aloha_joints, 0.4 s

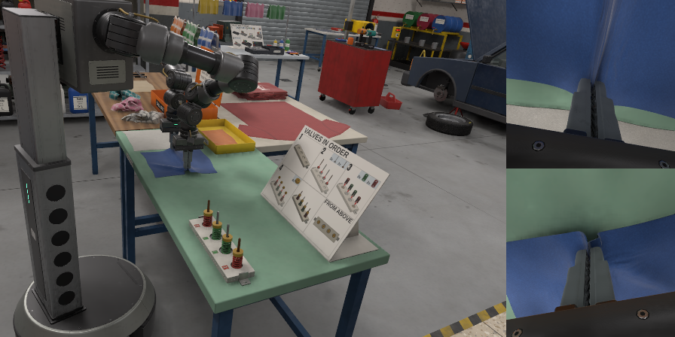R joints 77 24 -125 118 -58 -28 -74, 346 -191 33, 0 0 -100, -96 29 0, 2. L joints 77 -5 -119 90 -61 -13 77, 405 0 33, 0 0 -100, -95 30 0, 3. Torso joints 843. Base. Camera -495 -1384 697, 65 64 -41, 73 -67 11
[1.349, -0.080, -2.085, 1.569, -1.072, -0.221, 1.349, 0.02, 1.340, 0.418, -2.173, 2.057, -1.019, -0.497, -1.288, 0.02, 0.843, 0.000, 0.000, 0.000]

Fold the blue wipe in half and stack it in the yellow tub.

[1.398, -0.067, -2.046, 1.637, -1.117, -0.202, 1.397, 0.03, 1.398, 0.423, -2.157, 2.132, -1.068, -0.469, -1.215, 0.01, 0.844, 0.000, 0.000, 0.000]
